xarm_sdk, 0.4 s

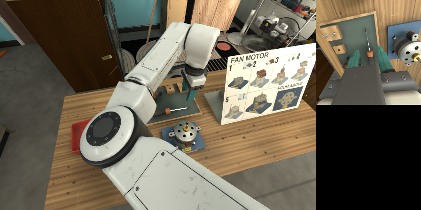R 835 -11 142, 1 0 -100, -100 -4 -1, 44. Base. Head -12 56. Camera 512 181 577, 55 -11 -83, -20 -98 0
arm.set_servo_cartesian([835.2, -10.9, 141.5, -179.6, -0.2, -88.0])
arm.set_gripper_position(395)
base.move(0.0, 0.0, 0.0)
head.move(-11.7, 55.7)

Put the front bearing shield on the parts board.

arm.set_servo_cartesian([743.2, 20.9, 173.3, -180.0, 0.0, -88.5])
head.move(-11.6, 55.7)
